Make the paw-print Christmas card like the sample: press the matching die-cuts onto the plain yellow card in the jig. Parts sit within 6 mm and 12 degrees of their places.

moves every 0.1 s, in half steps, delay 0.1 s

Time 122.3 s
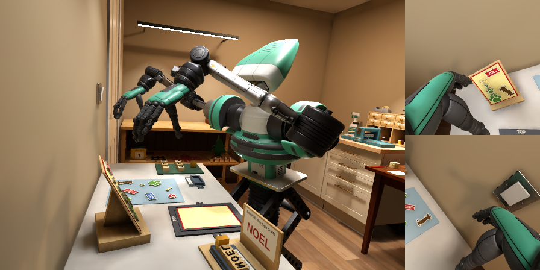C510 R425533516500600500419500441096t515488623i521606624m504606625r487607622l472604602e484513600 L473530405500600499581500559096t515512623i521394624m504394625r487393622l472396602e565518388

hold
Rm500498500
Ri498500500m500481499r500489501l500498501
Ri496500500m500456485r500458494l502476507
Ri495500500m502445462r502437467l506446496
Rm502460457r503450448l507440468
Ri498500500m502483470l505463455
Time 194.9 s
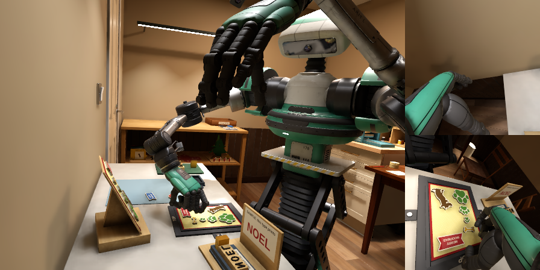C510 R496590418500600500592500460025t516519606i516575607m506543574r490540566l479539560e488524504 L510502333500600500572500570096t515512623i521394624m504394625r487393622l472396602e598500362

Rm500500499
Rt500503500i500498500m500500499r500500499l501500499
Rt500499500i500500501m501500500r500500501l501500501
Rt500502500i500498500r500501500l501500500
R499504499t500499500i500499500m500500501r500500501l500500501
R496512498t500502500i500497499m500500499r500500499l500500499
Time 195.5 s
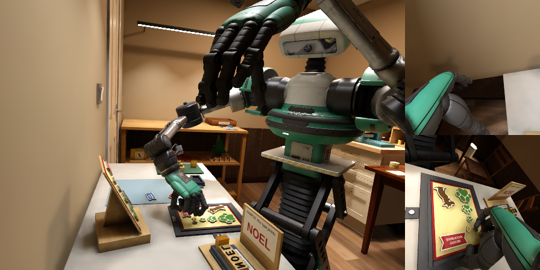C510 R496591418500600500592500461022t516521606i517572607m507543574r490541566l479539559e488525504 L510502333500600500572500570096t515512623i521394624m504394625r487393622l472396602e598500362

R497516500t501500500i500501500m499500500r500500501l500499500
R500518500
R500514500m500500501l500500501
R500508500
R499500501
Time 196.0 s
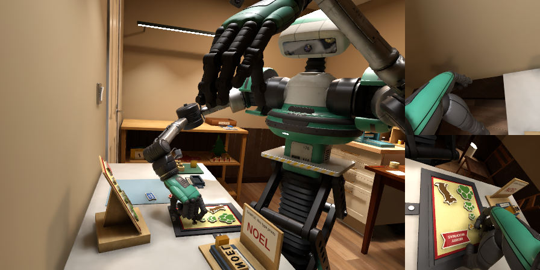C510 R495594418500600500592500461021t517521606i517571606m506543574r490540566l479539560e489526503 L510502333500600500572500570096t515512623i521394624m504394625r487393622l472396602e598500362

R499490501i500502502
R499484501i500502502
Ri500500501
hold
Ri500499499
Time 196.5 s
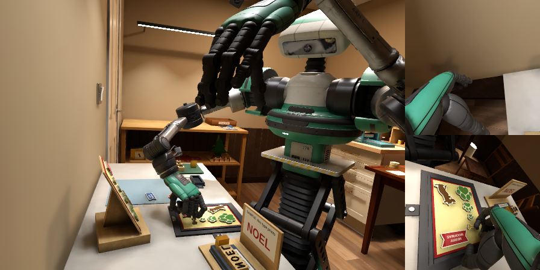C510 R495592418500600500592500460022t517521606i517573608m506543574r490541567l479539560e488526503 L510502333500600500572500570096t515512623i521394624m504394625r487393622l472396602e598500362

hold
R500468494t499495501i499505500
R496412487t498489508i498511508
R492398480t498489509i499508507e486462491
R489432474i499507506e491472476
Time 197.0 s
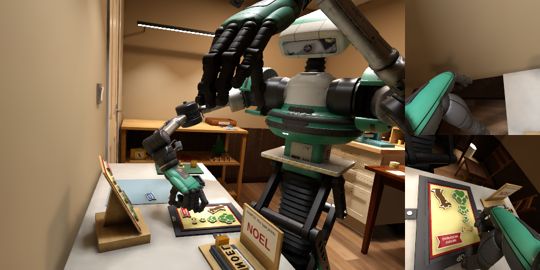C510 R494580416499600500592500461033t516514611i515580613m506543574r490541567l479539560e486521503 L510502333500600500572500570096t515512623i521394624m504394625r487393622l472396602e598500362

R487458469t499498502
R485454464
R485446467
R491450476
R495464486t501499500
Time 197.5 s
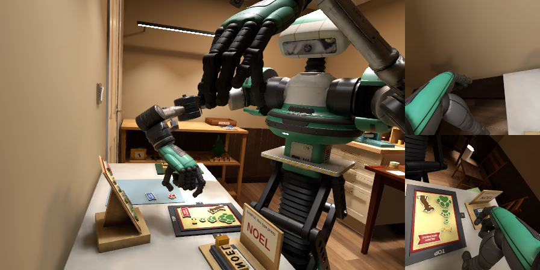C510 R491568408500600500592500461039t514510615i515585616m506543574r490541567l479539560e486517495 L510503333500600500572500570096t515512623i521394624m504394625r487393622l472396602e598500362

R497482494
hold
hold
hold
hold
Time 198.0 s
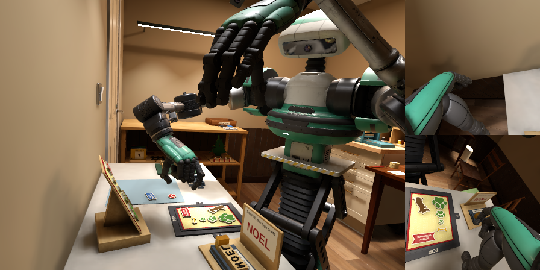C510 R490563406500600500592500461040t515509615i515585616m506543574r490541567l479539560e486516493 L510502333500600500572500570096t515512623i521394624m504394625r487393622l472396602e598500362

hold
hold
hold
hold
hold
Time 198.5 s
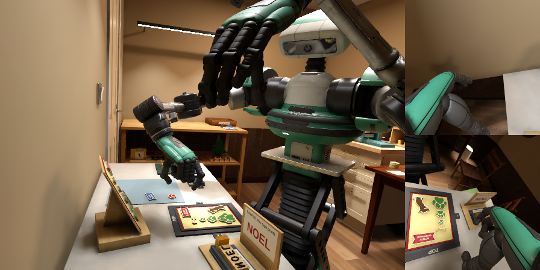C510 R490563407500600500592500461040t515509615i515585616m506543574r490541567l479539560e486516493 L510502333500600500572500570096t515512623i521394624m504394625r487393622l472396602e598500362

done
